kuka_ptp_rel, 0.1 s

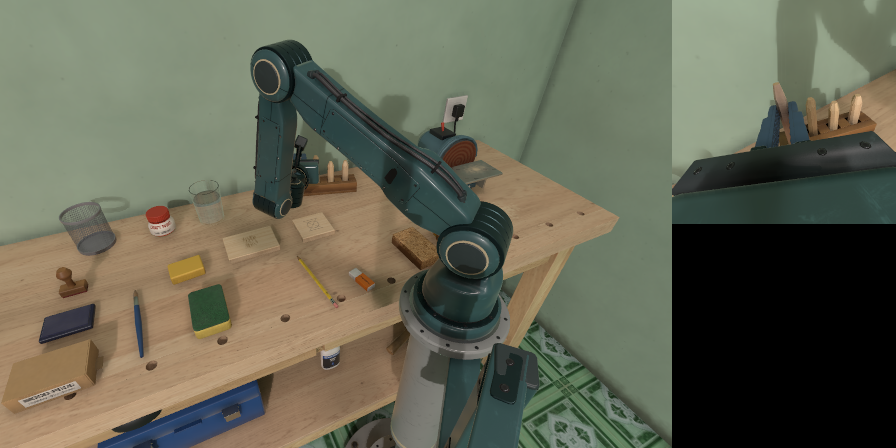R joints 10 56 118 77 -30 -102, 439 -326 950, 36 -92 -14, -93 -37 0, 14. Camera 51 419 1379, 28 -74 -61, -93 -36 0

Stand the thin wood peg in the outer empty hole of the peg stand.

PTP_REL {A1 0.96, A2 0.22, A3 -1.12, A4 -0.81, A5 -0.68, A6 -1.31}
GRIP(8.1)
